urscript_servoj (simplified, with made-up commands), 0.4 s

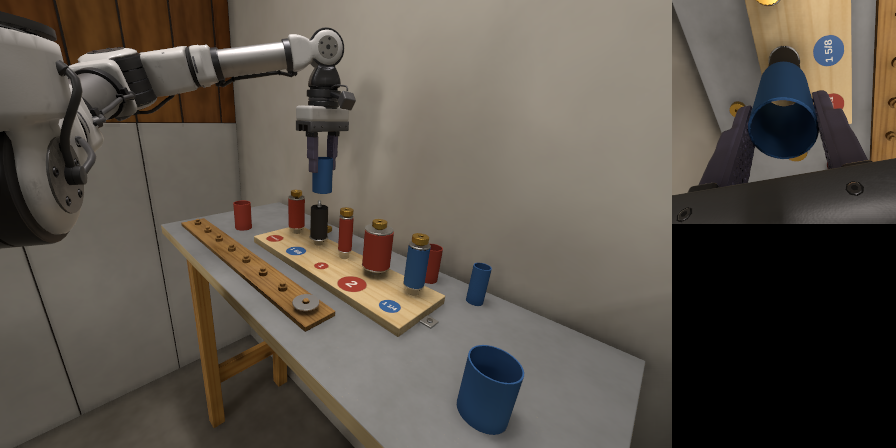R joints -45 103 77 96 75 101 57, 747 -42 208, 0 -1 -100, -94 35 0, 43. Torso joints 586. Base. Camera 137 -335 327, 86 36 -35, 40 -92 4
servoj([-0.7861, 1.7973, 1.3505, 1.6724, 1.3107, 1.7548, 0.9876])
rq_move(156)
set_torso([0.586])
set_base([0.000, 0.000, 0.0000])

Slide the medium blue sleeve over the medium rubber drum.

servoj([-0.8046, 1.7590, 1.3914, 1.6949, 1.3551, 1.7178, 1.0012])
rq_move(166)
set_base([0.000, 0.000, -0.0001])
